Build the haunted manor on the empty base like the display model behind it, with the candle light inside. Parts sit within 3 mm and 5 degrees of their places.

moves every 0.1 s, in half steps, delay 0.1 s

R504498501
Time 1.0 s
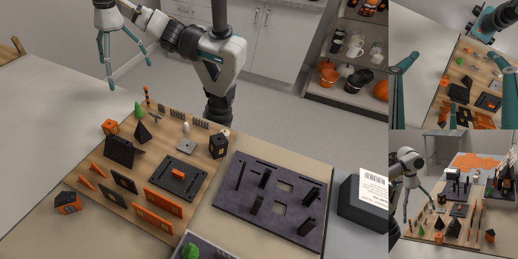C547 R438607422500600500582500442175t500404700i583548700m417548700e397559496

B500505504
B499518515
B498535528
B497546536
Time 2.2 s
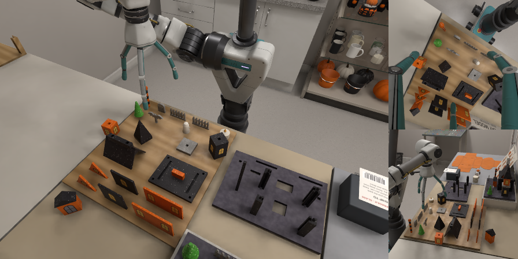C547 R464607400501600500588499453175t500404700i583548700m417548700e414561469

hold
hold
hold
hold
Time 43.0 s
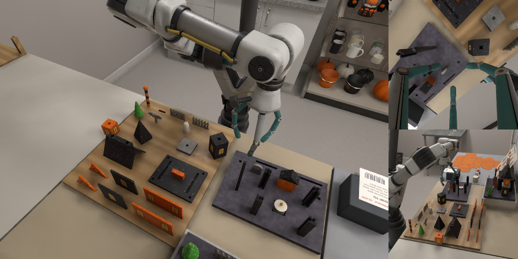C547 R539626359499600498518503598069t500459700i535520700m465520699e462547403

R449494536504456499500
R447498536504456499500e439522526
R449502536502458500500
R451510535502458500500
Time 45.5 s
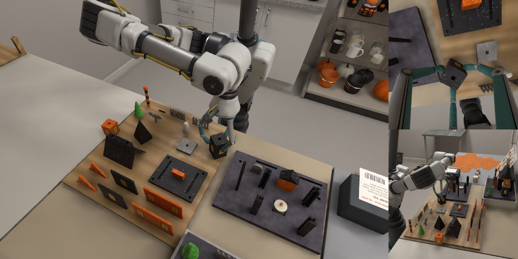C547 R520643372499600500464500593052t500471699i529517700m470517700e440561407

Rt500501500i498499500m502499500
Rt500501500
Rt500506499i493497498m507497498
Rt500512497i485492496m515492496
Rt500515496i480488494m521488494
Ri480489494
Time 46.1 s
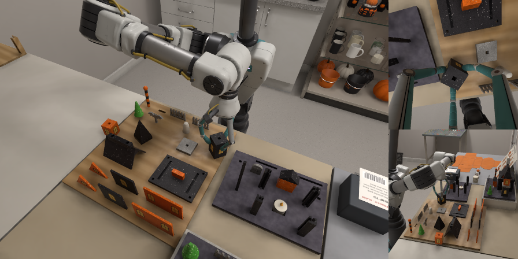C547 R520643372499600500464500593045t500476698i527515699m473515699e440561408

hold
Rt500511497i480491494m520491494
hold
Rt500510497i480492494
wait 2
R502486501
R502472500e499488511
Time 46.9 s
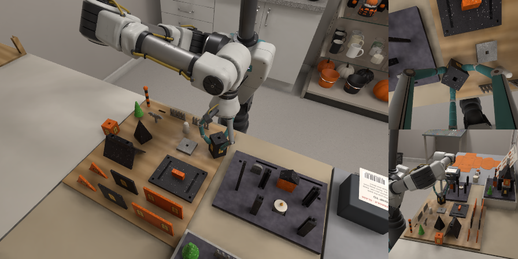C547 R520643372499600500464500593043t500477698i526514699m473514699e440561408

R502450500500498500500i479492494m521492494
R505432495500496500500
R509408485500492500500
R512388474500484502500
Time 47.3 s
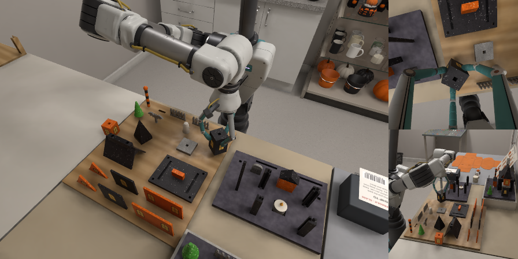C547 R520636371500600500464500593043t500478698i526514699m473515699e440558409

R518378458500476502500i479493494
R523380445502466501500e547472482
R526394431502460501500e557478471
R528408425502456501500
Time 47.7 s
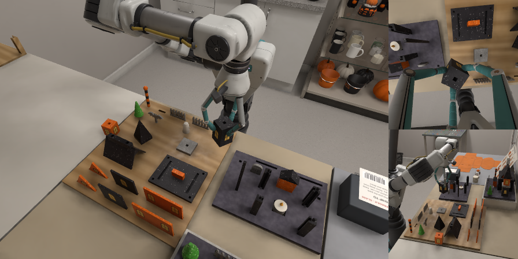C547 R522618365499600500453499588043t500478698i526515699m473515699e446553409

R530422422500454502500i478493494m522493494
R530434422500452502500
R530444422500452502500
R530454422500452500500t500509498i479494495e572494465
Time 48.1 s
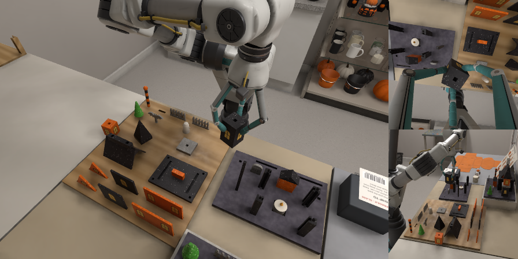C547 R526604353498600501432498573043t500478698i526515699m473515699e457551402

R530470424500454500500e571492471
R527488429500458500500e567498471
R522512449500468500500t500508498i478493494m522493494
R513532470
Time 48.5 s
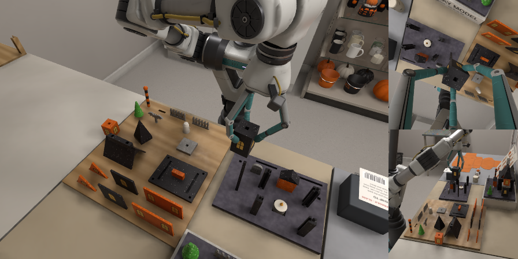C547 R531598340498600502415497552043t500478698i526516699m473515699e470550397

R505532488498492500500
hold
hold
hold
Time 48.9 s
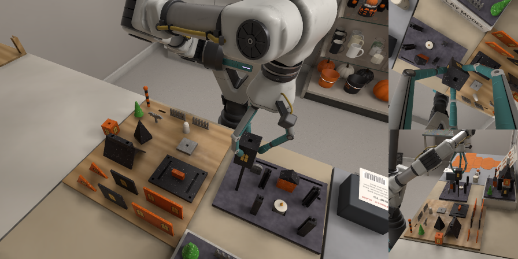C547 R532603336498600502411497545043t500478698i526516699m473516699e471552394

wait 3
R504500501t500507498i478494494m522494494
hold
hold
R505500503500500502500
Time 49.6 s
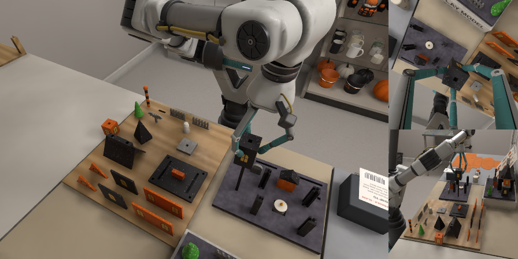C547 R532603336498600501411497545043t500479698i526516699m473516699e471552394

R509500502
R511502501501500504500
R508506500t500506499
R506508500
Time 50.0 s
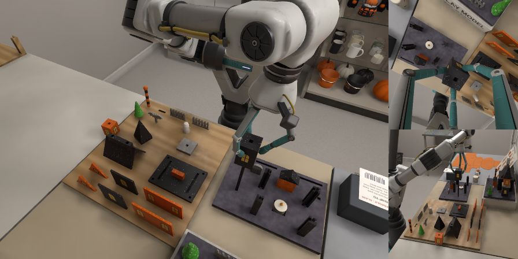C547 R533603336497600502411497545043t500479698i526516699m473516699e472552394

R504510501m523494494
R502512501t500506499i478495494
R502512501t500505499m522494494
R502514501t500504499i479495495m521495495
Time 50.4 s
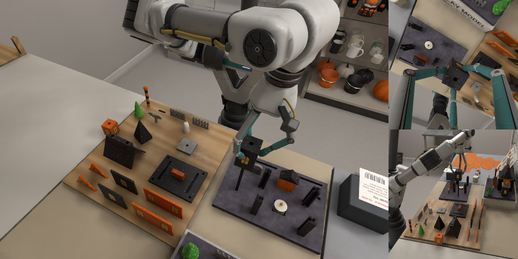C547 R533606336496600502411496545043t500478698i526516699m473516699e472553394

R502510501t500503499i480496495m520495495
Ri481496495m520496495
Rm519496495
Rm520495495
